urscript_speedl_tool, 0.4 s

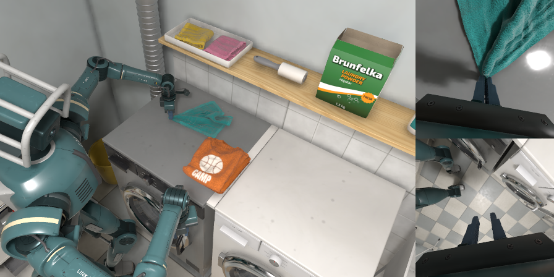R -79 998 472, 0 100 -1, 97 0 24, 26. L -170 1127 1147, 0 100 -1, 7 -1 -100, 4. Base. Camera 1998, 1 75 66, 100 -1 0

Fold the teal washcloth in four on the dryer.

speedl(in_tool([0.000, 0.000, 0.000, 0.00, 0.00, 0.00]), a=5) # right
rq_move(196) # right
speedl(in_tool([-0.119, -0.011, 0.000, 0.01, -0.01, 0.00]), a=5) # left
rq_move(246) # left
set_base([0.000, 0.000, 0.000])
